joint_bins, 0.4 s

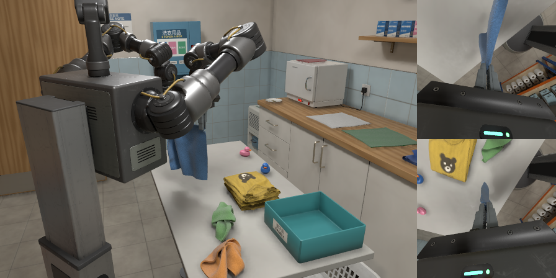R joints 117 10 -106 108 -71 22 98, 463 -65 1132, 0 0 -100, -100 0 0, 4. L joints 120 17 -110 114 -69 22 96, 463 118 1132, 0 0 -100, -100 0 0, 4. Torso joints 817. Base. Camera -547 -835 1533, 76 56 -34, 59 -81 -2

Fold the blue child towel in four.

128 129 128 129 128 128 128 0 128 128 128 128 128 128 128 0 128 133 129 177
